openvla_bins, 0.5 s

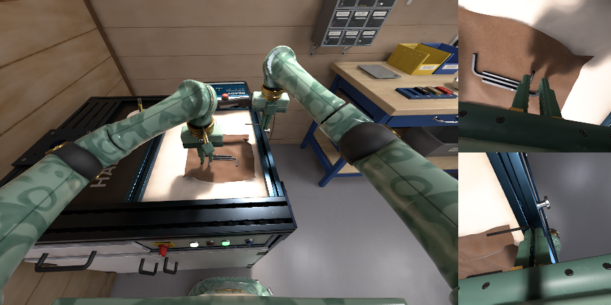R 132 -103 576, -1 66 75, 100 6 -4, 4. L -74 18 503, -1 66 75, -100 5 -5, 16. Base. Head 0 49. Camera 1327, 0 -66 -75

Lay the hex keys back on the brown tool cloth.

116 142 116 128 127 126 15 111 130 117 128 84 77 43 128 128 128 128 128
